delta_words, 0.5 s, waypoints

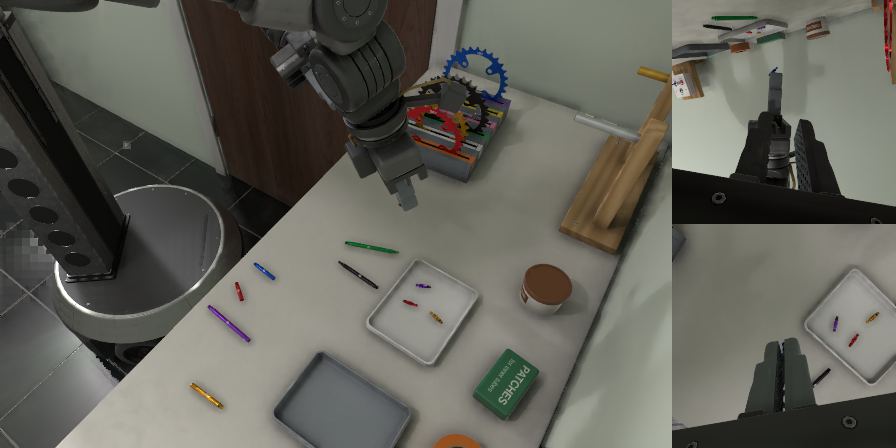R 77 484 435, 31 95 -1, 29 -11 -95, 4. L -8 458 620, 49 17 -86, 82 -42 38, 20. Camera 594, -2 78 63, 100 3 0

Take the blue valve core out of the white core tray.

R left 25 up 21 away 48 tipaway 17 ccw 57 tipright 3 close 3 L right 0 tipaway 0
